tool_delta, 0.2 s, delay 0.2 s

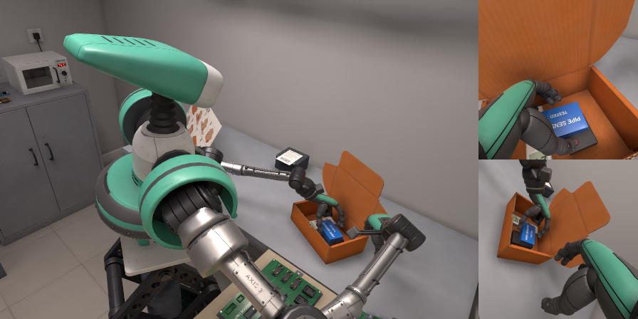R 415 653 617, 19 97 13, 8 -15 98, 67, tips 15 6 124, 24 88 126, 6 88 126, -10 40 66, -22 39 60. L 372 791 823, 18 88 -43, -93 1 -37, 69, tips 15 -5 125, 24 -88 126, 6 -90 125, -10 -40 66, -21 -39 59. Base. Camera 843, 3 54 84, 100 -5 0

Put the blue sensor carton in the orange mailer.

R500500500500500500499t500501500i500500500m500500500r500500500l500500500 L505534490500500500499t500500500i500500500m501501500r500500499l501500500 B500500500
